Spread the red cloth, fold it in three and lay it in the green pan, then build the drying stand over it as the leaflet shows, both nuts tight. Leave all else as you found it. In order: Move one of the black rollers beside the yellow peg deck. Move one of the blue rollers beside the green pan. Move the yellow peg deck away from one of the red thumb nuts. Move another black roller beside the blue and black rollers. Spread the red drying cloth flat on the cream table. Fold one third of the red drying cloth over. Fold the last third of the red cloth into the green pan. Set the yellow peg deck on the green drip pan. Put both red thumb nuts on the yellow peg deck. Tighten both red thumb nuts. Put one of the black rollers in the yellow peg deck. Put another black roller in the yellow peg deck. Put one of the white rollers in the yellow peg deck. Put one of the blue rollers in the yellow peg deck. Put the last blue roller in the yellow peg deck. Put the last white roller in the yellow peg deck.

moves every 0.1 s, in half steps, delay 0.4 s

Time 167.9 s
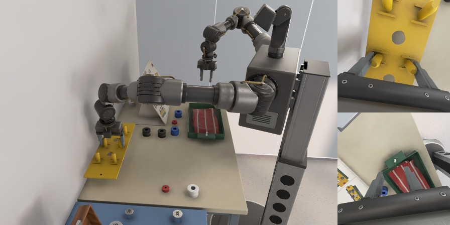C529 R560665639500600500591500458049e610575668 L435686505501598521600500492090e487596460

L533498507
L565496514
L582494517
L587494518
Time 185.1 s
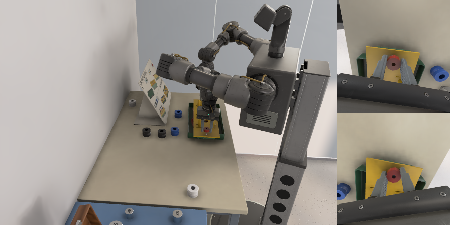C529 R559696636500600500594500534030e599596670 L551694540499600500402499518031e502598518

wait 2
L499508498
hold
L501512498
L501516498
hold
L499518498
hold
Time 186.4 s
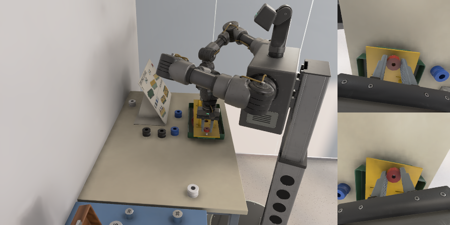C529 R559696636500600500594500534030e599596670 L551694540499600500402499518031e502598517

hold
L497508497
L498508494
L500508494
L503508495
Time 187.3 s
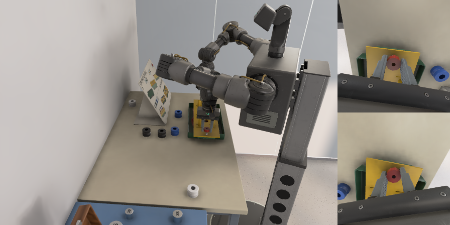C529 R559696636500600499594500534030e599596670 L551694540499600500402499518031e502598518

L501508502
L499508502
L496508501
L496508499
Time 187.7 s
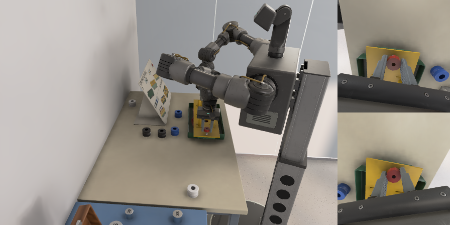C529 R559696636500600500594500534030e599596670 L551694540499600499402499518031e502598518

L498508499
L499508498
L499512498
L499516498
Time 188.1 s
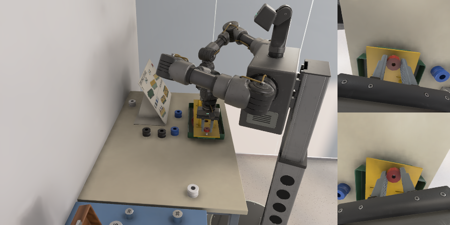C529 R559696636500600500594500534030e599596670 L551694540500600500402500518031e501598517

R500500500
hold
hold
L499512498
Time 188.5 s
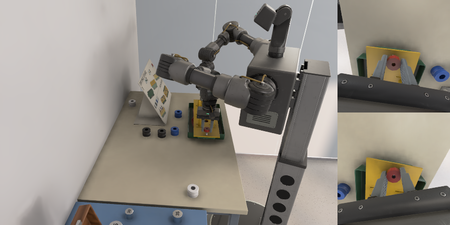C529 R559696636500600500594500534030e599596670 L551694540499600500402499518031e502598518

L499508498
L496508499
L494508500
L494508495e497500497
L496508493
L500508492
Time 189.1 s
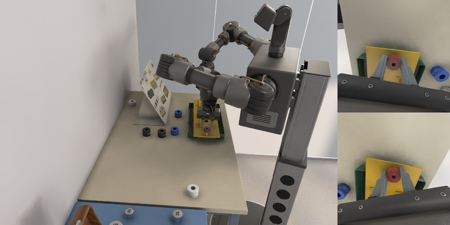C529 R559696636500600500594500534030e599596670 L551694540499600500402499518031e501598517

L503508495
L504502499
L505500503
L504500505
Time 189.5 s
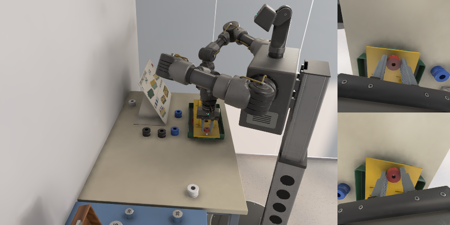C529 R559696636500600499594500534030e599596670 L551694540500600500402500518031e501598517

L500500506
L498500507
L495500506
L493500504
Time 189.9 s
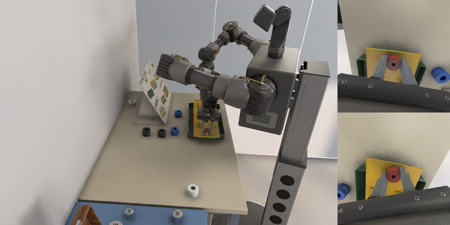C529 R559696636500600500594500534030e599596670 L551695540499600500402499518031e502598519

L494500502
L496498501
L498500501
L500504500
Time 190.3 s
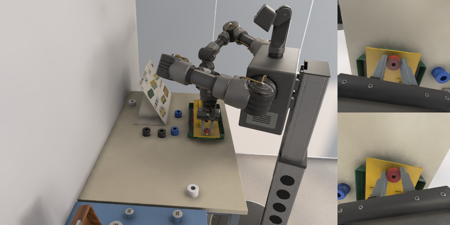C529 R559696636500600500594500534030e599596670 L551695540500600499402500518031e502599518

L500508500
hold
hold
hold
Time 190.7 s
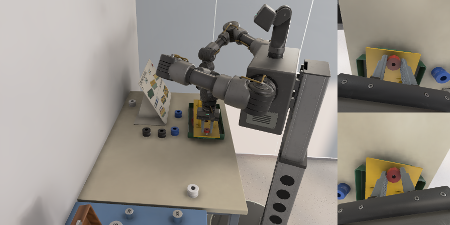C529 R559696636500600500594500534030e599596670 L551695540500600500402500518031e502599518

R500504500 L500504500
R500508500500508500500 L500508500500508500500
R500506500500544500500 L498508501500544500500
R498502501500584500500 L498504501500582500500
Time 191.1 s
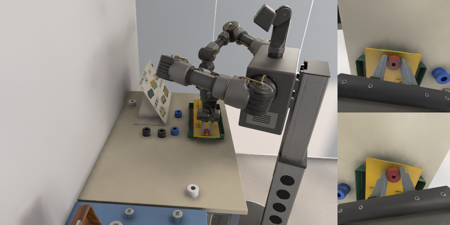C529 R559696636500600500594500534030e599596670 L551696540500600500402500518031e502600518

R498500499500606500500e498504501 L499500502500602500500e502498501
R498500499500610500500 L501500502500608500500
R498500499500608500500 L501500502500608500500
R498500499500608500500 L501500502500608500500e503496503
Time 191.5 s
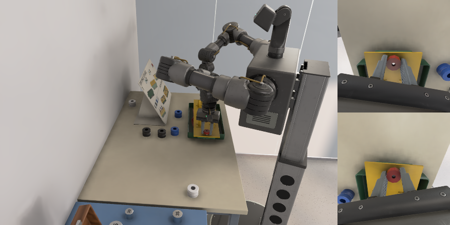C529 R559697636500600500600500494030e599598670 L551697540500600500416500554031e502601518

R498500499500608500500 L500500500500606500500
R498500499500608500500e498504499 L500500500500606500500
R498500499500610500500 L500500500498608501500
R498500499500610500500 L502500499498606501500
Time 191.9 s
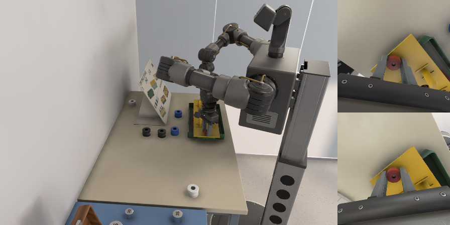C529 R559697636500600500573500431030e599599671 L551697540500600500470500595031e502600518

R498500499500610500500e501504502 L502500499498608501500e501498504
R498500499498610501500 L501500498498608501500
R498500499498608501500 L499500498498606501500
R498500499500610500500 L499500498498608501500e501494502
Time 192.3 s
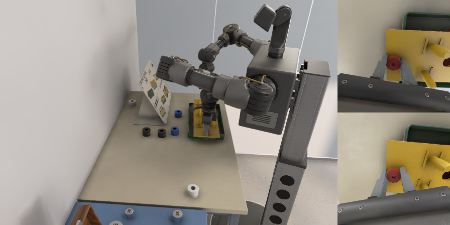C529 R559697636500600500502500400030e600600671 L551697540500600500545500589031e502601518

R498500499500608500500 L499500498498606501500
R498500499498608501500e505502503 L499500496498606501500
R498500499498608501500 L499500496498606501500
R498498499500610500500 L499500496499608502500
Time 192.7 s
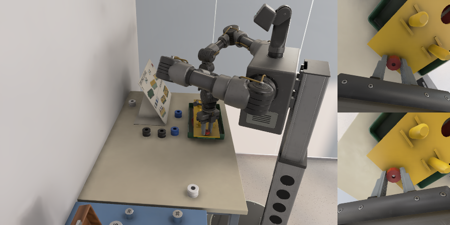C529 R559697636500600500430500429030e600602671 L551697540500600500595500532031e502600518

R498498499500610500500 L497500497499608502500e501492504
R498498499500610500500 L497500497499608502500
R498498499500608500500e500502500 L497500497499606502500
R498498499500610500500 L497500497499608502500
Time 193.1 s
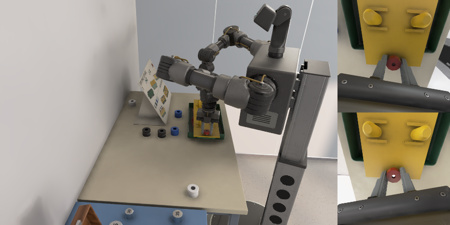C529 R559697636500600500400500499030e600603671 L551697540500600500590500456031e502600518

R498498499500610500500 L496500499499608502500
R498498499500608500500 L496498499501606502500
R498498499500610500500e500502500 L496498499500608500500e505492503
R498498499500608500500e498490499 L496498499498608501500
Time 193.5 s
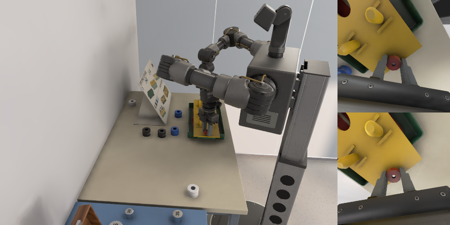C529 R559697636500600500430500571030e601604672 L551697540500600500533500406031e502600519

R498498499500608500500e495482497 L496498499501606502500
R498498499500602500511 L496498501500598500510
R498498499500564500500 L496498501500564500500
R498498499500524500500
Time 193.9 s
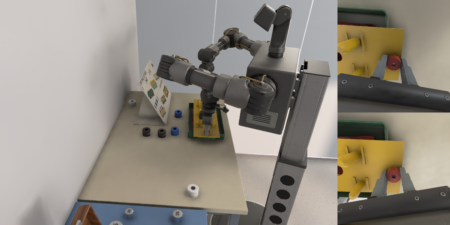C529 R559697636500600500501500600030e601605672 L551697540500600500457500410031e502599519

R499498498500504500500
R502500499
R501502502 L500502500
R499502504500492500500 L499502502500492500500
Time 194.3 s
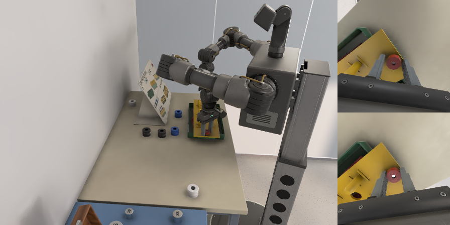C529 R559697636500600500548500588041e600604672 L551697540500600500420500440041e502599518

R499502502500456500500e500496500 L499502502500456500500
R500500500500418500500 L500500500500418500500
R502500499500398500500e500490500 L499500498500398500500
R502500499500394500500 L500500500501394502500
